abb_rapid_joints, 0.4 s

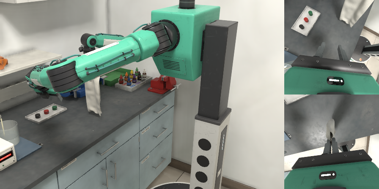R joints 65 2 -72 81 62 -101 79, 570 98 254, 0 1 -100, -12 -99 0, 5. L joints 61 69 -80 95 114 -52 -63, 582 359 216, 18 -59 -79, -95 -30 0, 45. Torso joints 800. Base. Camera -520 1298 832, 49 -78 -39, -85 -53 1
T_ROB_R: MoveAbsJ [65.2,2.2,-71.5,81.3,62.2,-101.4,79.0], vmax, fine, tool0;
T_ROB_R: g_MoveTo 4.9;
T_ROB_L: MoveAbsJ [61.4,69.4,-79.7,94.7,113.6,-51.7,-63.3], vmax, fine, tool0;
T_ROB_L: g_MoveTo 44.7;
Set_torso [799.8];
Set_base [0.0,0.0,0.0];

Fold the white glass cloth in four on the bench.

T_ROB_R: MoveAbsJ [68.8,1.3,-71.7,81.1,65.7,-102.6,80.5], vmax, fine, tool0;
T_ROB_R: g_MoveTo 6.7;
T_ROB_L: MoveAbsJ [60.4,69.4,-78.6,92.9,117.0,-53.0,-69.0], vmax, fine, tool0;
Set_base [0.0,-0.1,0.0];
